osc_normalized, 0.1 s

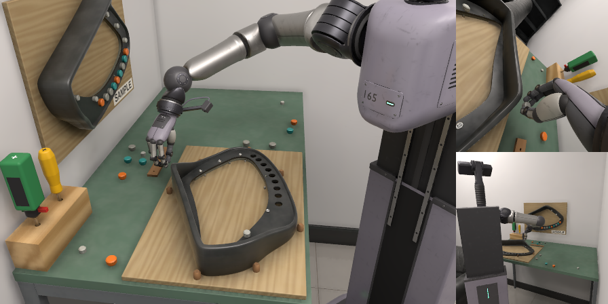R 398 -382 80, 0 1 -100, 87 49 0, 8, tips 12 30 105, 20 50 105, 6 51 105, -9 35 50. Base. Camera 714 426 583, -46 -74 -49, -85 53 -1

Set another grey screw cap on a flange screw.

[-0.069, 0.008, 0.008, 0.000, 0.000, 0.000, 1.00, 0.000, 0.000, 0.000, 0.000, 0.000, 0.000, 0.000, 0.000, 0.000, 0.000, 0.000, 0.000, 0.000, 0.000, 0.000]
